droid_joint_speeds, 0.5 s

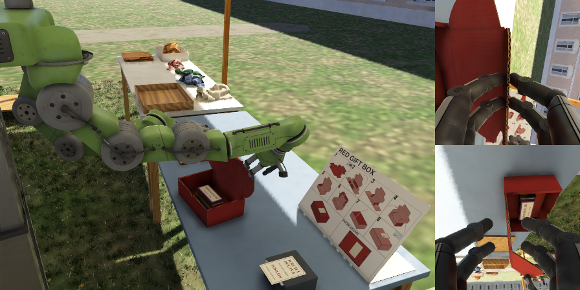R joints 14 41 35 22 83 -131 -139, 652 -195 244, -1 57 -82, -100 1 2, 36, tips 18 -26 146, 18 26 147, -18 26 147, -18 -26 146. L joints -31 -24 52 86 -14 -69 -127, 594 26 273, 89 1 -45, 45 0 89, 1, tips 18 7 146, 18 -10 146, -18 -10 146, -18 8 145. Torso joints 779. Base. Camera -2 -1006 848, 46 77 -45, 86 -50 3

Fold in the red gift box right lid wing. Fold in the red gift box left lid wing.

[0.00, 0.00, 0.00, 0.00, 0.00, 0.00, 0.00, 0.71, 0.000, 0.000, 0.000, 0.000, 0.000, 0.000, 0.000, 0.000, 0.000, 0.000, 0.000, 0.000, 0.00, 0.00, 0.00, 0.00, 0.00, 0.00, 0.00, 0.79, 0.000, 0.028, 0.002, 0.000, -0.021, 0.000, 0.000, -0.022, 0.001, 0.000, 0.030, 0.003, 0.000, 0.000, 0.000, 0.000]
